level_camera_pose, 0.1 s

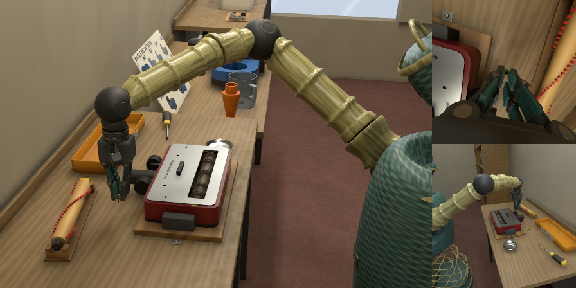R -229 707 1158, 1 100 0, -99 1 14, 10. Camera 744, 1 44 90, 100 -2 0
R443677539501600500401501514010

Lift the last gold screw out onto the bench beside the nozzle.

R442685539500600500401500514009
